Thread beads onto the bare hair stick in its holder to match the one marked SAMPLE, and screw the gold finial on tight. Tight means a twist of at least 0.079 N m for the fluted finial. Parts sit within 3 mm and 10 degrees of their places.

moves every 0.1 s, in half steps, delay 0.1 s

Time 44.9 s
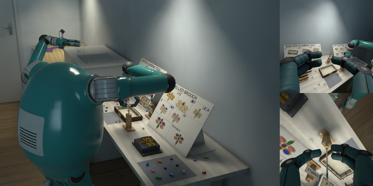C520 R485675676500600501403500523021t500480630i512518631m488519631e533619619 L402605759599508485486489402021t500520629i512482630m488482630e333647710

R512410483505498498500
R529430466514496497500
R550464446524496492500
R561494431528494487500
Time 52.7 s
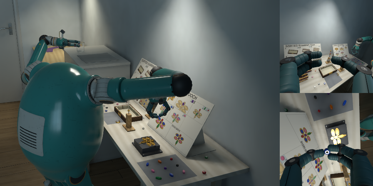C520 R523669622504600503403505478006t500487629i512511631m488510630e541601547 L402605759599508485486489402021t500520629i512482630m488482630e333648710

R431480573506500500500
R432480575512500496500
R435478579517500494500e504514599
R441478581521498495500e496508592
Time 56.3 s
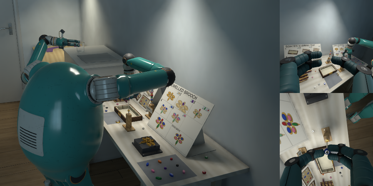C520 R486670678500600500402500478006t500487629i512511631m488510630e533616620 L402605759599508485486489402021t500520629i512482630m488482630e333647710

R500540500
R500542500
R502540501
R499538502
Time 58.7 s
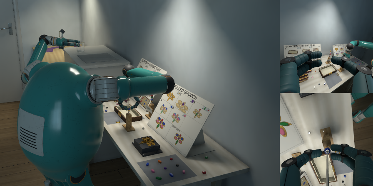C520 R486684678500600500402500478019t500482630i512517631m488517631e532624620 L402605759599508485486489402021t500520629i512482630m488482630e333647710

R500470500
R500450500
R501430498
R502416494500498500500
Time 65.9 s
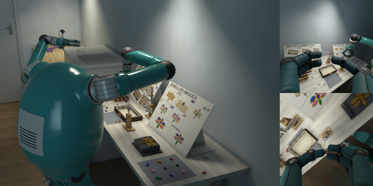C520 R484659677500600500470500404005t500488629i512511630m488508630e532607620 L402605759599508485486489402021t500520629i512482630m488482630e333647710

hold
hold
R504508506
R509518512
R505520510
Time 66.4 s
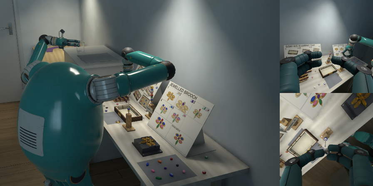C520 R485661678500600500470500405005t500488629i512511630m488508630e532608620 L402605759599508485486489402021t500520629i512482630m488482630e333647710

R501518504
R500514500
R500510500
R500508500
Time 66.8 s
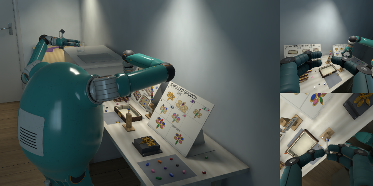C520 R485664678500600500470500405005t500488629i512511630m488508630e532609620 L402605759599508485486489402021t500520629i512482630m488482630e333647710

R500508500
R500508500
hold
R500502500
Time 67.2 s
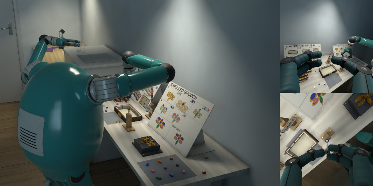C520 R485666678500600500470500405005t500488629i512511630m488508630e532610620 L402605759599508485486489402021t500520629i512482630m488482630e333647710

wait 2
R500510500
R500522500
R500530500e502510501
R500534500e502510501
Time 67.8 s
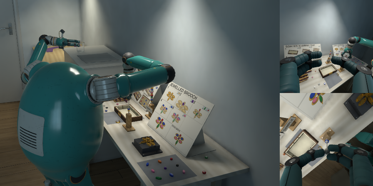C520 R485669678500600500470500405005t500488629i512511630m488508630e532612620 L402605759599508485486489402021t500520629i512482630m488482630e333647710

R500536500
R500536500
R502536501
R502536501
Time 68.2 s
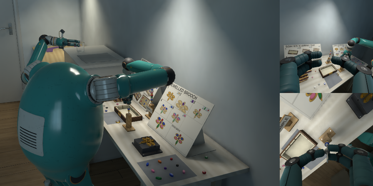C520 R485676678500600500470500404005t500488629i512511630m488508630e533615620 L402605759599508485486489402021t500520629i512482630m488482630e333647710

R500532500
R500524500
R500514500
hold
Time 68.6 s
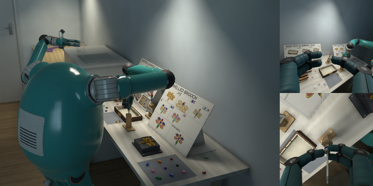C520 R485683678500600500470500405005t500488629i512511630m488508630e532619620 L402605759599508485486489402021t500520629i512482630m488482630e333647710

hold
Ri500499500
hold
R500498500t500499500i500501500m500501500
Rt500497500i500502500m500503500
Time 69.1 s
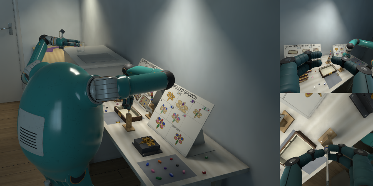C520 R485683678500600500470500405005t500488629i512511630m488508630e532619620 L402605759599508485486489402021t500520629i512482630m488482630e333647710

Rt500496500i500504500m500504500
Rt500495500i500505500m500506500
Rt500495500i500505500m500508500
Rm500507501
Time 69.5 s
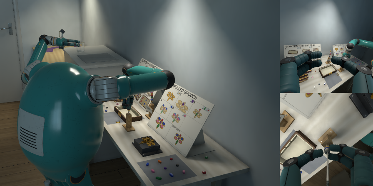C520 R485683678500600500470500405012t500484629i512515630m488511630e532619620 L402605759599508485486489402021t500520629i512482630m488482630e333647710

hold
hold
hold
hold
R500496500
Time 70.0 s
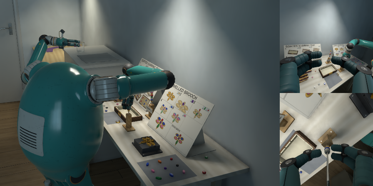C520 R485683678500600500470500405021t500480629i512518631m488518631e532619620 L402605759599508485486489402021t500520629i512482630m488482630e333647710

R500478500
R500454500
R500430500
R503414499
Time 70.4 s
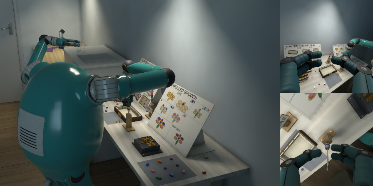C520 R485676678500600500470500405021t500480629i512518631m488518631e533616620 L402605759599508485486489402021t500520629i512482630m488482630e333647710

R519414490506500500500
R537424480514500497500
R552452457524498494500
R557480436531498490500
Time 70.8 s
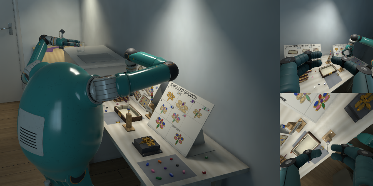C520 R491658675502600508471508405021t500480629i512518631m488518631e536607615 L402605759599508485486489402021t500520629i512482630m488482630e333647710

R555502418530500488500
R550512410523500489500
R546516408506500494500
R546518408489500500500
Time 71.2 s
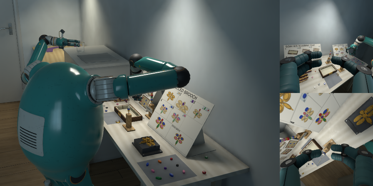C520 R504659655510596527473529408021t500480629i512518631m488518631e546605582 L402605759599508485486489402021t500520629i512482630m488482630e333647710

R546520408476502508500
R547522406472502513500e492482410
R546522408474500514500e489480409
R546522408478500513500e482482408
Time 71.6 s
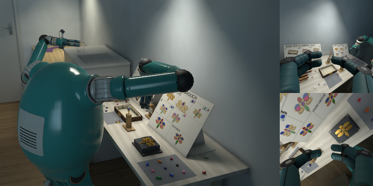C520 R513663637504599512471513405021t500480629i512518631m488518631e546603566 L402605759599508485486489402021t500520629i512482630m488482630e333647710

R550526410484500513500e474480403
R555522414492500510500
R561526416495500507500
R564530419
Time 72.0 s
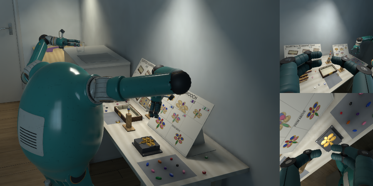C520 R526669615494600502470500405021t500480629i512518631m488518631e537596540 L402605759599508485486489402021t500520629i512482630m488482630e333647710

R568532425502500494500
R571532428507500488500
R576534432507502481500
R576534438506502477500
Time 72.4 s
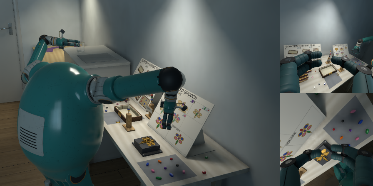C520 R541677598502600506470506405021t500480629i512518631m488518631e527588528 L402605759599508485486489402021t500520629i512482630m488482630e333647710

R577536445504500472500
R582536449503500469500
R586538450500502477500
R587540455498502487500
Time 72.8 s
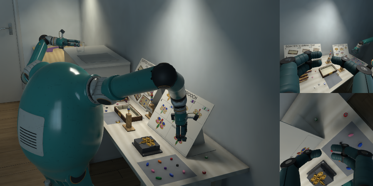C520 R560685587521597507472513405021t500480629i512518631m488518631e523585525 L402605759599508485486489402021t500520629i512482630m488482630e333647710

R588544464498500495500
R591546473495500502500
R586550497496500516500
R574552525496500528500
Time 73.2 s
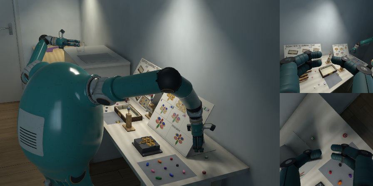C520 R579695581517598505471510405021t500480629i512518631m488518631e531594530 L402605759599508485486489402021t500520629i512482630m488482630e333647710

R552546551497500533500e562576569
R531538567497500531500
R513524564498500523500
R504512548499500515500
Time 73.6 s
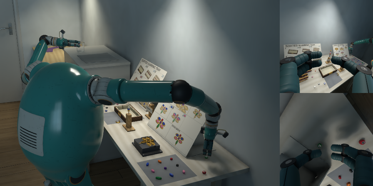C520 R586704592496600503470502405021t500480629i512518631m488518631e540606542 L402605759599508485486489402021t500520629i512482630m488482630e333648710

R499508525
hold
hold
hold
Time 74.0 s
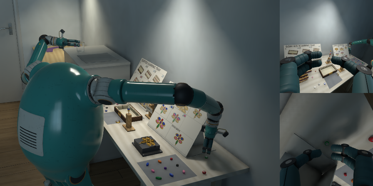C520 R585705597492600503470500405021t500480629i512518631m488518631e543611548 L402605759599508485486489402021t500520629i512482630m488482630e333647710

hold
R501516498
R501532498
R500538500
R501534503
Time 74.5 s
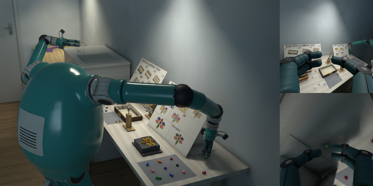C520 R585709596492600503470500405021t500480629i512518631m488518631e543613549 L402605759599508485486489402021t500520629i512482630m488482630e333647710

R500528500
R500522500
R500514500
R500508500
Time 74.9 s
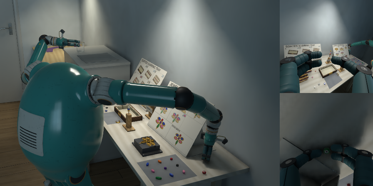C520 R585715596492600503470500405021t500480629i512518631m488518631e544617551 L402605759599508485486489402021t500520629i512482630m488482630e333647710

hold
hold
Ri500501501
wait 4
R502504501
Ri500502502
R500504500
hold
hold
R499500502
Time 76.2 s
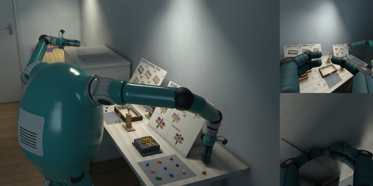C520 R586715596492600503470500405021t500480629i512518630m488518631e544617551 L402605759599508485486489402021t500520629i512482630m488482630e333647710

R497498501i500502503
hold
hold
R498504499
R498508499
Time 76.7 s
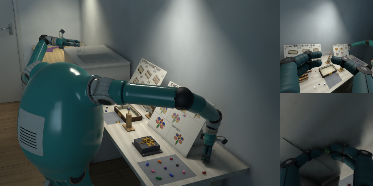C520 R585715597492600503470500405021t500480629i512518631m488518631e544617551 L402605759599508485486489402021t500520629i512482630m488482630e333647710

Ri500502501
hold
hold
Rt500505500i500496501m500495500
hold
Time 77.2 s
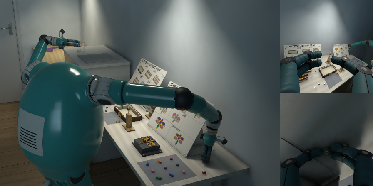C520 R585715596492600502470500405021t500480629i512518630m488518631e544617551 L402605759599508485486489402021t500520629i512482630m488482630e333647710

Ri500496501m500495500
Rt500503500i500496501m500495500
R501504503t500503500i500496501m500495500
Rt500503500i500496501m500495500
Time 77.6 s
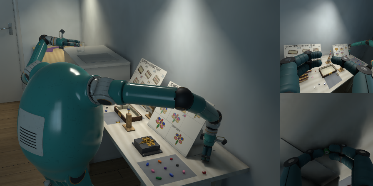C520 R585716596492600502470500405010t500486629i512513630m488512631e544617551 L402605759599508485486489402021t500520629i512482630m488482630e333647710

Rt500504500i500496501m500495500
Rt500499500i500501501m500499500
Rt500500499i500501500m500500499
hold
Rt500502499i500499500m500499499
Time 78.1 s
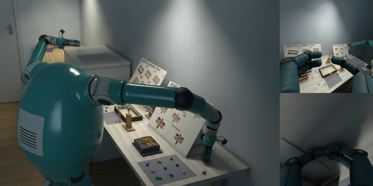C520 R585716597492600503470500405007t500487629i512512629m488509631e544617551 L402605759599508485486489402021t500520629i512482630m488482630e333647710

hold
hold
R500496500
R500488500
R499472497
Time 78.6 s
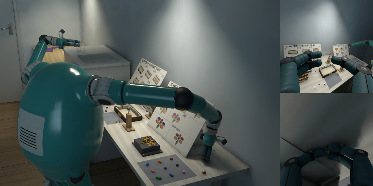C520 R585715597492600503470500405006t500487629i512512630m488509630e544617551 L402605759599508485486489402021t500520629i512482630m488482630e333647710

R495458490501500496500
R488446470501500485500
R478440454503500474500
R472438447505500468500
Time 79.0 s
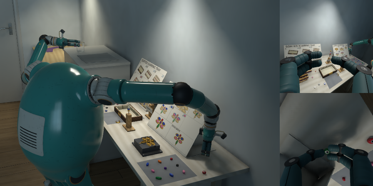C520 R584705592500600503470503405006t500487629i512512630m488509630e542610545 L402605759599508485486489402021t500520629i512482630m488482630e333647710

R467440450503502467500
R450440469503502474500
R434440495502500482500
R426454528505498493500
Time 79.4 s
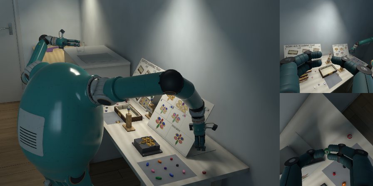C520 R573690584524597506471513405006t500487629i512512630m488509630e527590528 L402605759599508485486489402021t500520629i512482630m488482630e333647710

R426472558506498502500t500501500i500498499m500499500
R430488575507498505500
R434494582508498507500
R433496584508498507500
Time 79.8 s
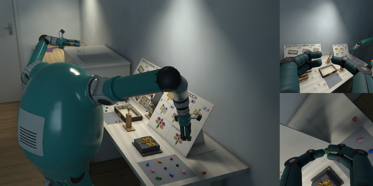C520 R558685600522597512472518406006t500487629i512512630m488509631e529591530 L402605759599508485486489402021t500520629i512482630m488482630e333647710

R433494584508498507500
R434492582507498511500
R435488580504498512500e538532554
R431482579502498513500e537530562
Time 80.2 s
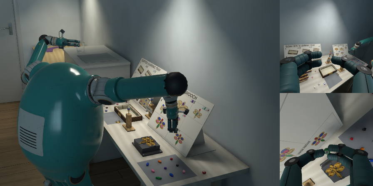C520 R543684618515598516472520406006t500487629i512512630m488509631e537598539 L402605759599508485486489402021t500520629i512482630m488482630e333647710

R430476577502498511500
R427478571502500511500
R430466570505500508500
R427464567506498506500
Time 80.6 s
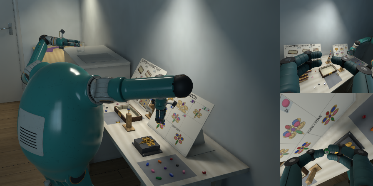C520 R527678634507598519471520406006t500487629i512512630m488509631e543604553 L402605759599508485486489402021t500520629i512482630m488482630e333647710

R425462564507498505500
R426458563508500503500e512506579
R426456563509500503500e507500581
R425460564509498505500e501500584
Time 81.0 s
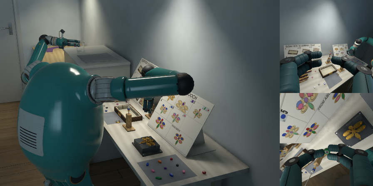C520 R513669647505597524471524407006t500487629i512511630m488509631e546606566 L402605759599508485486489402021t500520629i512482630m488482630e333647710

R425464566506498506500
R430466570494500511500
R431472573480500514500
R437478575472498513500
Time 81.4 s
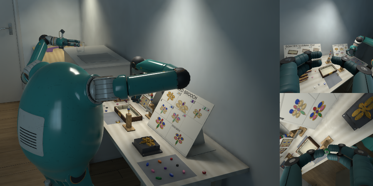C520 R495661664497598520470518406006t500487629i512511630m488509631e544606594 L402605759599508485486489402021t500520629i512482630m488482630e333647710

R442486571472498511500
R456494556478500507500
R470498540489500502500
R485500522496500501500
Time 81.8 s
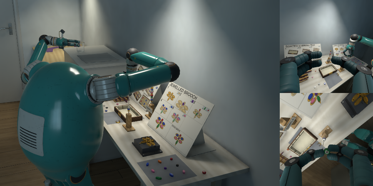C520 R486659675492600504470501405006t500487629i512511630m488509631e537606612 L402605759599508485486489402021t500520629i512482630m488482630e333647710

hold
hold
hold
R500500500
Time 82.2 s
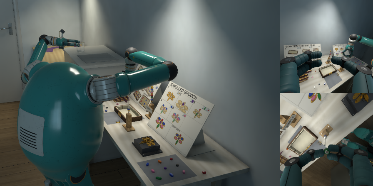C520 R484659677492600503470500405006t500487629i512511630m488509631e535607616 L402605759599508485486489402021t500520629i512482630m488482630e333647710

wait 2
R502508505
R505516510
R504518508
R501516504
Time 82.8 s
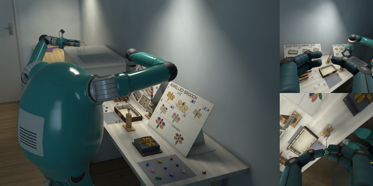C520 R485662678492600503470500405006t500487629i512511630m488509631e534608616 L402605759599508485486489402021t500520629i512482630m488482630e333647710

R499514502
R500510500
R500508500
R500508500
